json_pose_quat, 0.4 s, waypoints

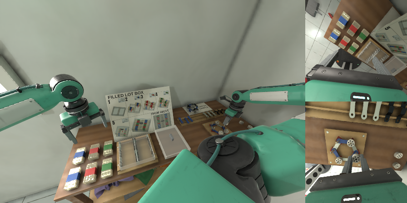R 123 -763 72, 0 0 -100, -17 -98 0, 25. L 497 -64 235, 0 0 -100, 0 -100 0, 110. Base. Camera 117 -64 589, 59 -56 -58, -69 -73 0
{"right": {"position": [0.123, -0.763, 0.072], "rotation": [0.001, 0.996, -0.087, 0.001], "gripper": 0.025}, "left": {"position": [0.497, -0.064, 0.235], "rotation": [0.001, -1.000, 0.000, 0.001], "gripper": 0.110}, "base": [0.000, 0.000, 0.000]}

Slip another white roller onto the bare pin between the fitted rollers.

{"right": {"position": [0.124, -0.763, 0.064], "gripper": 0.000}, "left": {"rotation": [0.000, -1.000, 0.000, 0.001]}}
